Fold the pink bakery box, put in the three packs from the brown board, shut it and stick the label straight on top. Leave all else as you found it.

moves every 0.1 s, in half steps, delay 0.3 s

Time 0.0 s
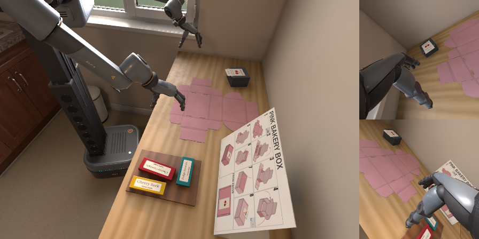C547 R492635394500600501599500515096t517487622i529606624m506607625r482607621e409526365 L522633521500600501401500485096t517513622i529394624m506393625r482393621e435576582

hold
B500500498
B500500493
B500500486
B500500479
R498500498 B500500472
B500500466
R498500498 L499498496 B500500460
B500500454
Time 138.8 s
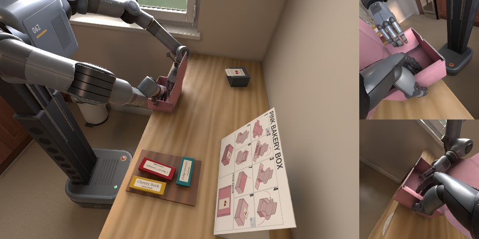C547 R477674440502600504530495595031t517526624i526571625m506574625r486567621e450574347 L493683484486598514532491594048t517485624i527416625m506424624r485421620e442588514

R505520497495500503500t501506498i500495499m500497499r500499500
R506516499t502516494i499489497m500494498r500498500
Rt503524490i499484496m500491498r500496499
R507506504t502523490m500493498r500495499
Ri499486496m500494498
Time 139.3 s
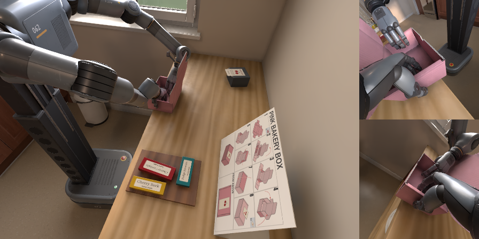C547 R477678439501600501530499595021t517533623i526569624m506573624r485570621e451575349 L493683484486598514532491594048t517485624i527416625m506424624r485421620e442588514

Rt503523490i499486496
R507504504r500495499
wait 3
R507502504
R507500504
R507498504
hold
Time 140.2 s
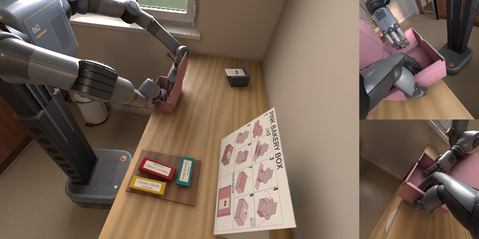C547 R477678439500600501530499595017t517535622i525567624m506569624r485569621e451575349 L493683484486598514532491594048t517485624i527416625m506424624r485421620e442588514

hold
hold
hold
Rt503523490i499486496m500494498r500495499
hold
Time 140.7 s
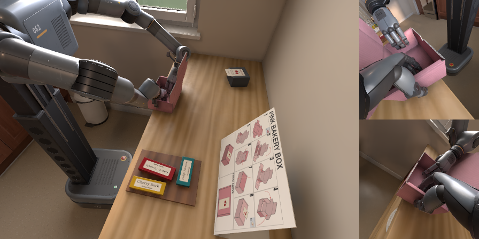C547 R477678439500600501530499595016t517535622i525567624m506568623r486568621e451575349 L493683484486598514532491594048t517485624i527416625m506424624r485421620e442587514

Rt503523491m500495499r500495499
Rr500495499
Rt503524490m500496499
R505498505i499488496m500495498
Rm500496499r500496499
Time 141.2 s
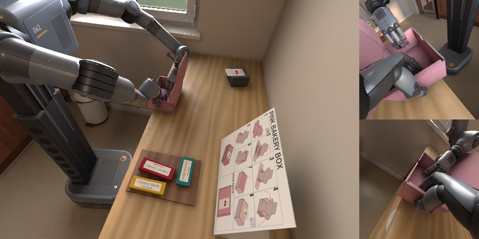C547 R477678439500600501530499595011t517537622i525564623m506566623r486566620e451575349 L493683484486598515531490594048t517485624i527416625m506425624r485423620e442587514

Rm500496499r500496499
Rt503522490i499491497m500497499r500498500
Rt503520492
Rt501510497i500496499m500499500r500499500
R505500507t500499500i500500499m500501500r500500499
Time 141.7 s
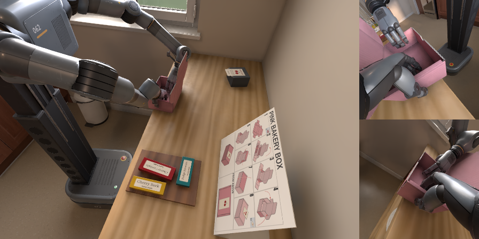C547 R477678439500600500530500595005t517540622i525560623m506562622r486563620e451574349 L493683485486598515531490595048t517486624i527416625m506426624r485423620e442588514

R505506507i500501500r500501500
R505514505t500499499i500502500m500502500r500502500
R504522503t500500499i500503500m500503500r500503500
R504526503t500499499i500504500m500504500r500504500
R504522503t500499499i500502500m500502500r500502500
Ri500499500m500499500
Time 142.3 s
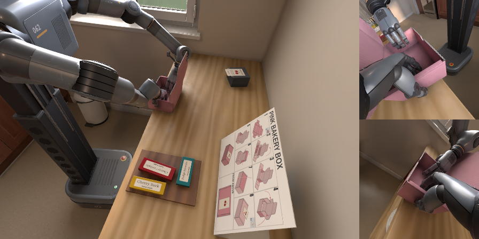C547 R477680439500600501530499595011t517535622i525562623m506564622r486565620e451576350 L493683485486598515531490595048t517486624i527416625m506426624r485423620e442588514

Rt501499500
hold
hold
Rt500498501i500501501
Rt500494501i500503501m500502501r500501501
R505504503t500493502i500504502m500503502r500502501
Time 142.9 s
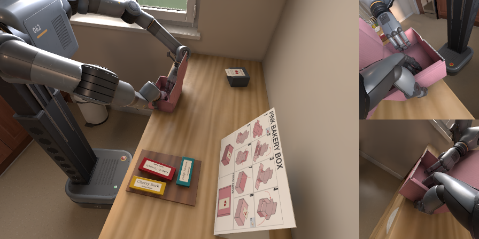C547 R477682439500600501530499595014t517533622i525563623m506565622r486567620e450578350 L493683485486598515531490595048t517486624i527416625m506426624r485423620e442588514

Rt500494501i500504501m500503502
R504504503i500503501m500502501
Rt500498500r500501500
Ri500501500m500501500
Rt500503500i500497500m500497500r500497500
Rt500504500i500495500m500496500r500495500
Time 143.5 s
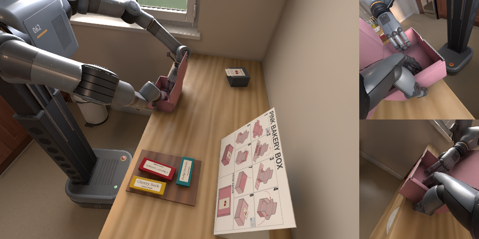C547 R477682439500600500530499595026t517526623i525568625m506568624r485569621e450579350 L493683485486598515531490595048t517486624i527416625m506426624r485423620e442588514

Rt500504500m500496500r500495500
Rt500503500i500495500m500495500r500495500
Rt500503500i500495500m500496500r500495500
Rt500503500i500495500m500495500r500495500
Rt500503500i499494500m500495500r500495500
Rt500503500i499494500m500495500r500499500
